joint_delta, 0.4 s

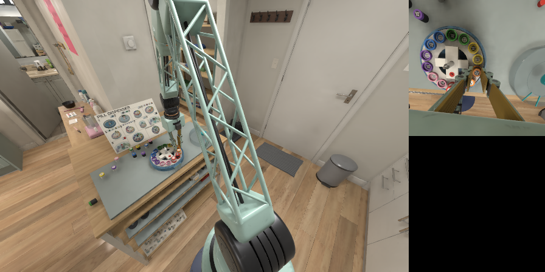R joints 17 36 118 0 26 -16, 668 -201 92, 0 0 -100, -3 -100 0, 25. Torso joints 166. Base. Camera 41 150 746, 55 -54 -64, -70 -71 0

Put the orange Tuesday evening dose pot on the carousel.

R500501500500500500513 B500500500
